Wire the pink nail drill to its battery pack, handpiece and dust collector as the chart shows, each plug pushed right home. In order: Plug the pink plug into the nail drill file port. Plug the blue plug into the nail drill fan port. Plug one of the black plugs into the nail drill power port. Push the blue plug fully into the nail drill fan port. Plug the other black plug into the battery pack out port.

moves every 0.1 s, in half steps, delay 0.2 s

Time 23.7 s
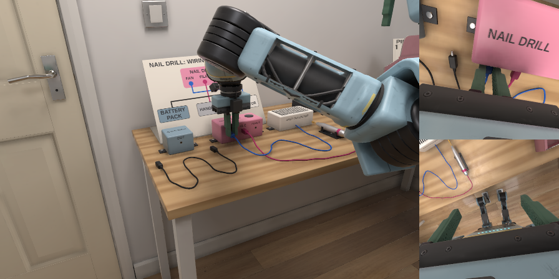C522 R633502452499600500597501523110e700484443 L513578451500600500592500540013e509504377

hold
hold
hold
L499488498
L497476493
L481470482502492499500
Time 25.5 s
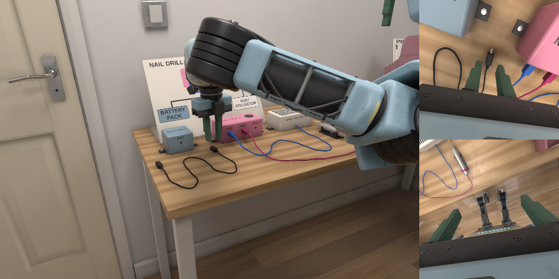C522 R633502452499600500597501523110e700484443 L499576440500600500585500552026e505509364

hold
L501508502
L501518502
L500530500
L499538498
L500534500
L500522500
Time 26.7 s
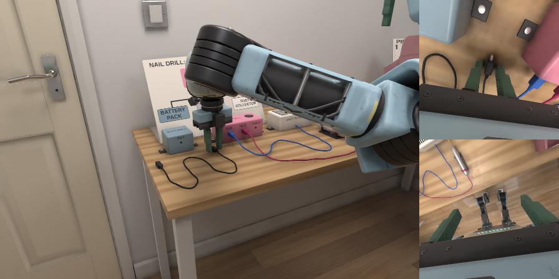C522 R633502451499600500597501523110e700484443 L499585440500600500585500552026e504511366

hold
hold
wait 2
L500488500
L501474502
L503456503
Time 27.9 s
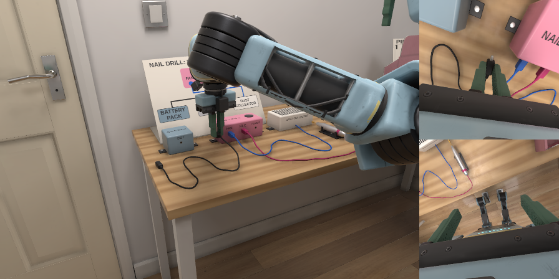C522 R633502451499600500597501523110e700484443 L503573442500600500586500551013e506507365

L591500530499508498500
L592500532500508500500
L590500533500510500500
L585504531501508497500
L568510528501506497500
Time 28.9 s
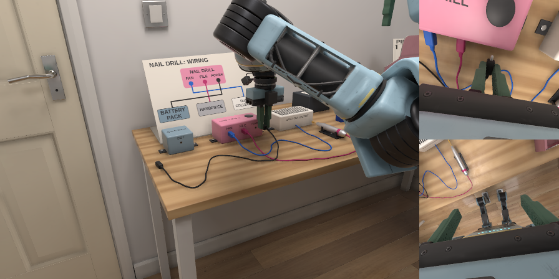C522 R633502452499600500597501523110e700484443 L539575457499600499592501540013e517498387

L499506503
hold
hold
hold
L495500503
L488500508
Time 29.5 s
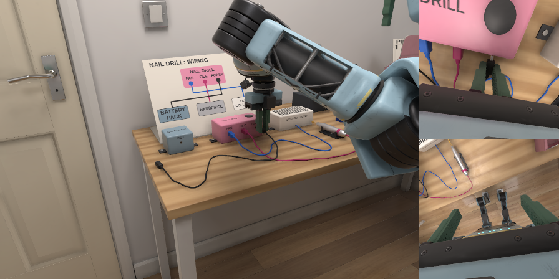C522 R633502452499600500597501523110e700484443 L539578458500600500592500540013e517501388

L489500510
L493500510
L494500511
L493500514
L492500517
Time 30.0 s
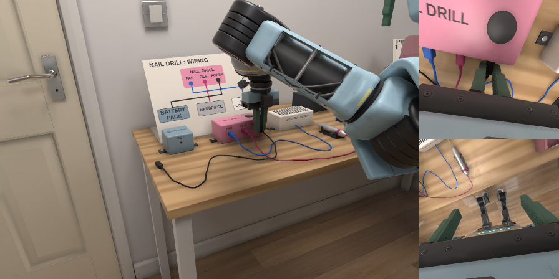C522 R633502451499600500597501523110e700484443 L537578460500600500592500540013e517501389

L491502519
hold
hold
L499502503
L501502497
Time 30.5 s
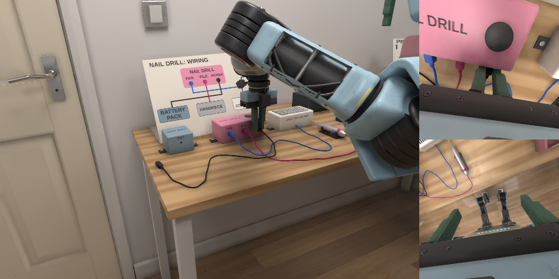C522 R633502451499600500597501523110e700484443 L536578462500600499592500540013e518502391

hold
hold
hold
L501500497497500499513
hold
hold
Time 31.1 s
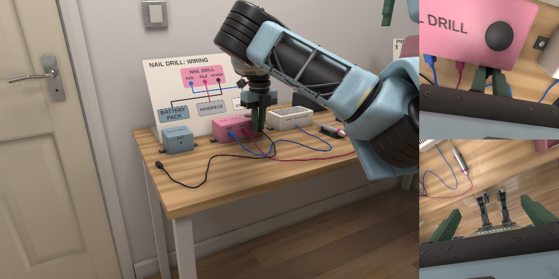C522 R633502452499600500597501523110e700484443 L536578462500600500592500540013e517502390

L500500500
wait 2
L500492500
L497482499
L489472496
L475470489
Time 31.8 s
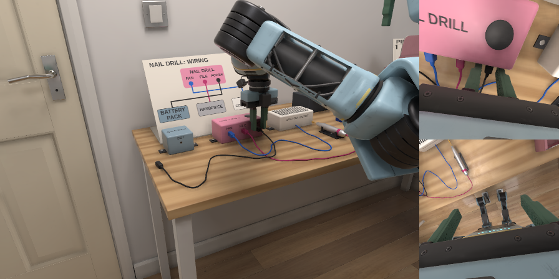C522 R633502452499600500597501523110e700484443 L536577461500600499592500540026e517501390

L453476480
L432488472
L423496467
L426502468
L443512478
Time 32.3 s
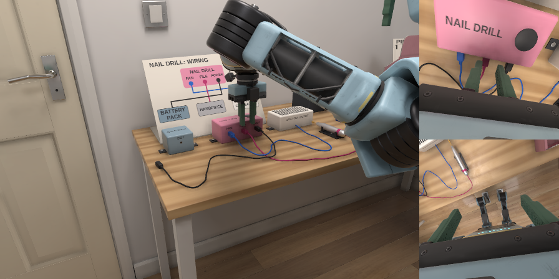C522 R633502451499600500597501523110e700484443 L524571456500600499592500540026e514501383

L465520486
L483524492
L495526498
L500520500
L500512500
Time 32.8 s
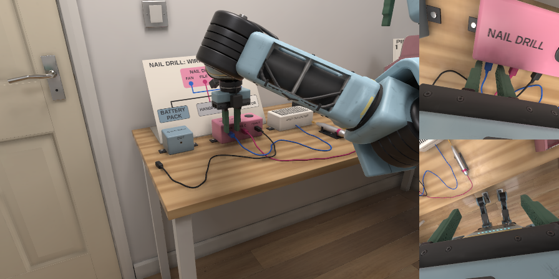C522 R633502452499600500597501523110e700484443 L513575452500600499592500540026e509506377

L500506500
hold
hold
L501500502502500499474
hold
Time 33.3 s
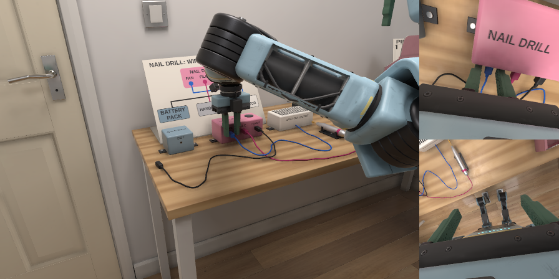C522 R633502452499600500597501523110e700484443 L513578452500600499592500540026e508507377

hold
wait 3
L503498497
L503498492
L506498489498502501500
L507498486
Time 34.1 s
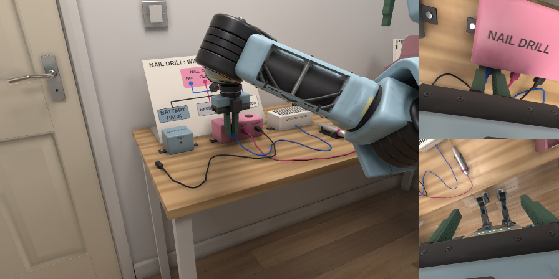C522 R633502452499600500597501523110e700484443 L513578452500600500592500540013e508507377

L508498483
L508498483
hold
hold
L500502500
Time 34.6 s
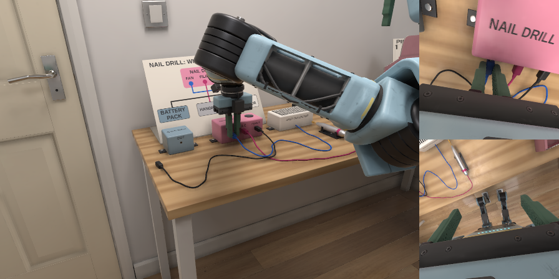C522 R633502451499600500597501523110e700484443 L515578449500600499592500539013e508507375

hold
hold
hold
L499500503
L497500508
L496500511
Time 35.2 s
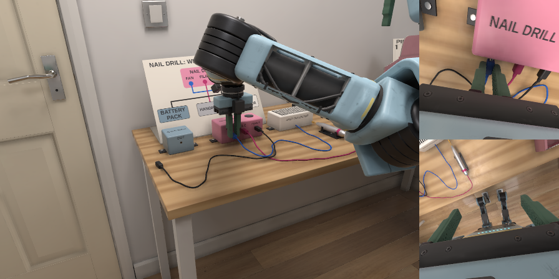C522 R633502451499600500597501523110e700484443 L515578449500600499592500539013e508507374

L494500511
L494500516
L493500519
L491500519
L493500519
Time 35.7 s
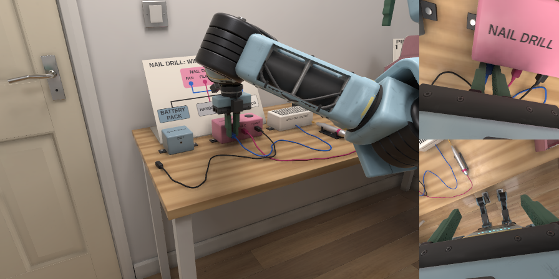C522 R633502451499600500597501523110e700484443 L514578451500600498592500539013e508507377

L496500511
L498500505
L500500500
L502500499
hold
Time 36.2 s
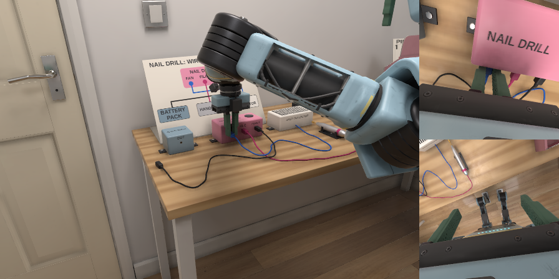C522 R633502451499600500597501523110e700484443 L513578452500600498592501540013e509507378

hold
L502500499500500500513
hold
hold
hold
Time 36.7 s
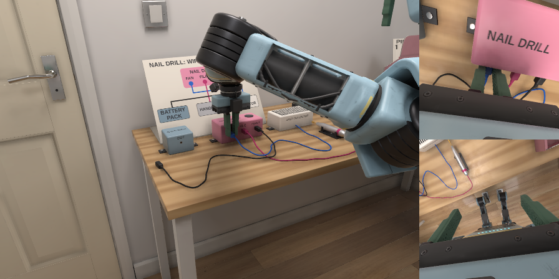C522 R633502452499600500597501523110e700484443 L513578452500600499592501540021e509507377

hold
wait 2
L499488498
L496476495
L482468484500498500500
L465470472500496500500
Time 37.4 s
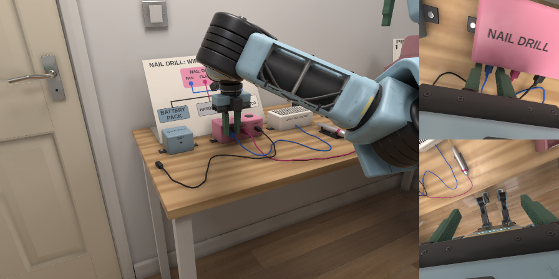C522 R633502452499600500597501523110e700484443 L513576451500600499592501540026e509506377

L441480459500492500500
L421492448500490500500
L411500446500490500500
L410502445500490500500
L410502445500490500500
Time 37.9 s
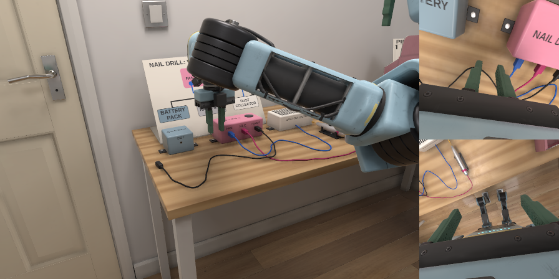C522 R633502451499600500597501523110e700484443 L499571441500600499589500545026e505509367

L410502445500490500500
L410502445498490501500
L413504446499490503500
L422512450499492503500
L432518459
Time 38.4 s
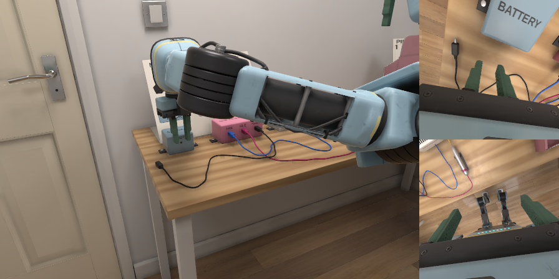C522 R633502451499600500597501523110e700484443 L474572426501600500585499553026e501517355

L451520470500498500500
L473516484
L488510492
hold
hold
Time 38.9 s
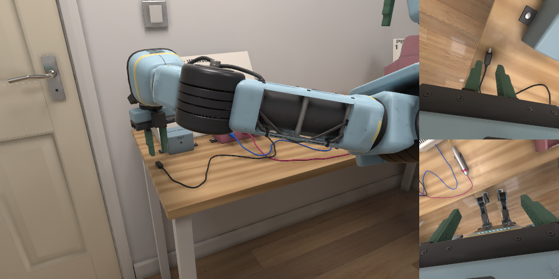C522 R633502451499600500597501523110e700484443 L461576417501600500583499556026e499522351

hold
L501506502
L501516502
L500530500
L499540498500498500500
L500534500
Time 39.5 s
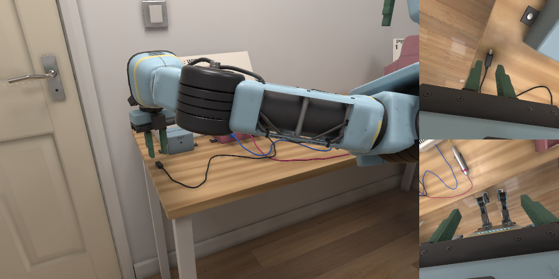C522 R633502452499600500597501523110e700484443 L461578417501600500583500556026e499523351

L500522500
L500510500
hold
hold
L500500500500500500474
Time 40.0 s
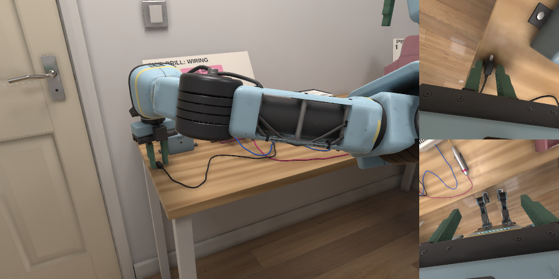C522 R633502452499600500597501523110e700484443 L461585417501600500582500557026e499525351

hold
hold
hold
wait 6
L503490501
L506478504500502500500
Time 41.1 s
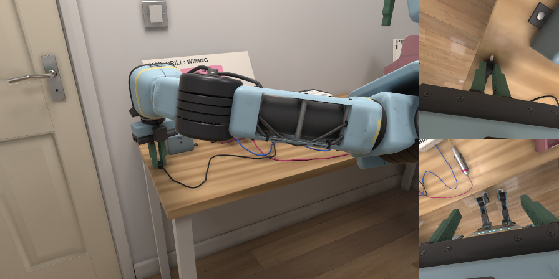C522 R633502452499600500597501523110e700484443 L461585417501600500582500557013e499525351

L522468514500506500500
L542464525500512500500
L562470539498518501500
L573484548500520500500
L561496547500518500500
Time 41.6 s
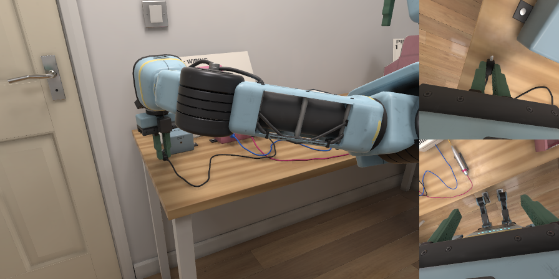C522 R633502451499600500597501523110e700484443 L465579420500600500585500553013e499523351

L540502539499512498500
L518504529
L503506516502502499500
L499504507
hold
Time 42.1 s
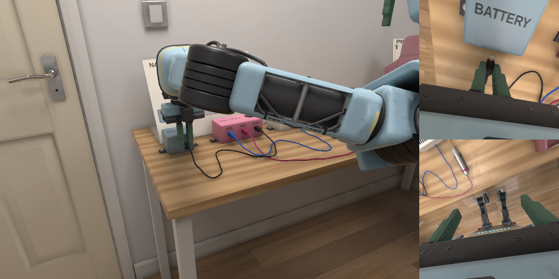C522 R633502452499600500597501523110e700484443 L479577431500600499591500541013e501517359

hold
hold
L493500503
L487500506
L489500510
L493500510
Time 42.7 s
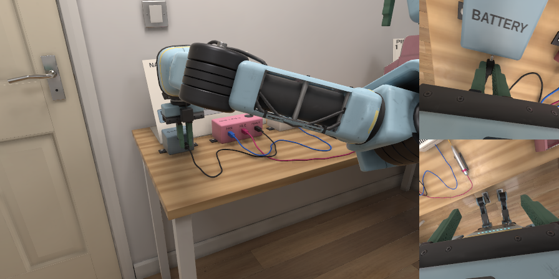C522 R633502451499600500597501523110e700484443 L478578432500600500591500541013e501516360

L494500511
L494500516
L493500519
L491500519
L492500517
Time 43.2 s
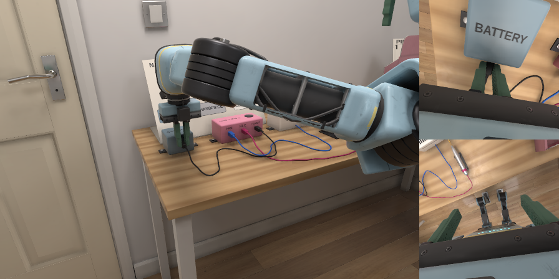C522 R633502451499600500597501523110e700484443 L476578434501600499591500541013e502515364

hold
L497500503
L501500497
hold
hold
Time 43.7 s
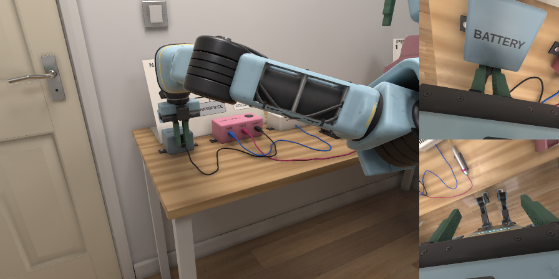C522 R633502451499600500597501523110e700484443 L475578436501600499591500541013e502515365

hold
hold
L502500499500500500513
hold
hold
hold
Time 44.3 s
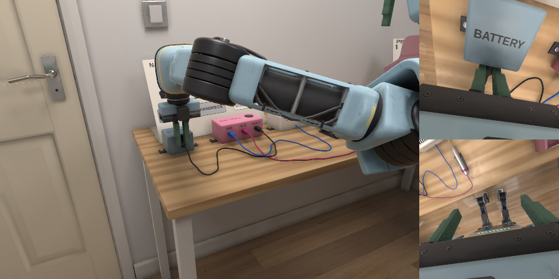C522 R633502452499600500597501523110e700484443 L475578436500600500591500541017e502515364

hold
hold
L501488497
L502474495500500500534
L503450492
L505430487
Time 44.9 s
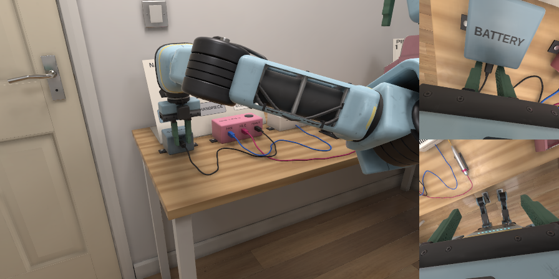C522 R633502452499600500597501523110e700484443 L476576435500600500591500541027e502515364

L509412482
L511408477
L510408478
L510418478
L508438483
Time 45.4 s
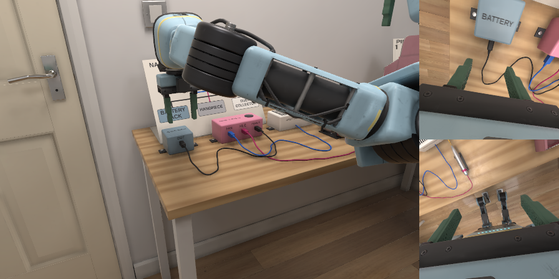C522 R633502451499600500597501523110e700484443 L478555431500600500591500541060e503510359

L504462489
L501482497
L500496500
hold
hold
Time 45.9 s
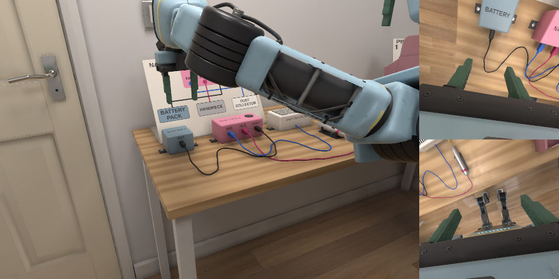C522 R633502451499600500597501523110e700484443 L479543428500600500591500541060e505505357

hold
hold
hold
hold
hold
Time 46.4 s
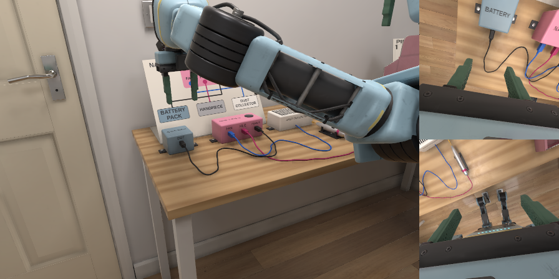C522 R633502452499600500597501523110e700484443 L479543428500600500591500541060e505505357

hold
hold
hold
hold
hold
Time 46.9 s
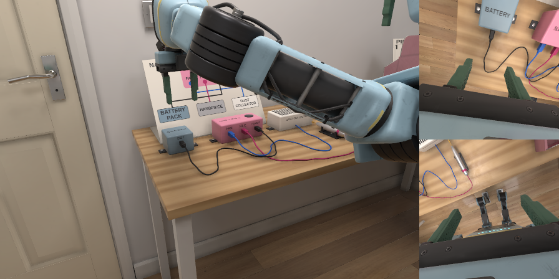C522 R633502452499600500597501523110e700484443 L479543428500600500591500541060e505505357

done
